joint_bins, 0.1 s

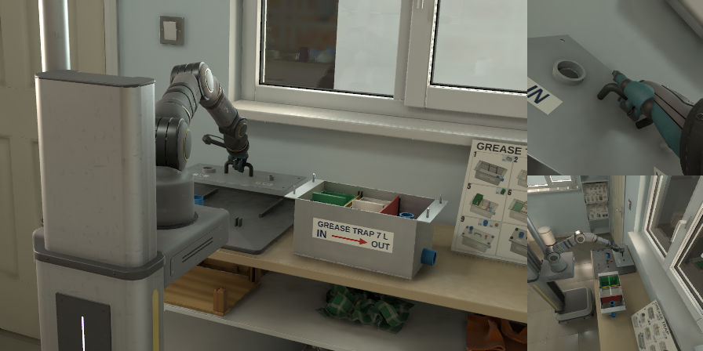R joints -17 64 -12 63 30 17 -7, 678 129 85, 0 15 -99, 100 -1 0, 0, tips 54 80 67, 19 39 48, 4 38 45. Torso joints 576. Base. Camera -1178 -755 692, 88 38 -28, 40 -92 3

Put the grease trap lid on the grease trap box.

134 114 131 140 127 130 122 0 128 128 128 128 129 127 128 129 127 128 128 128 128
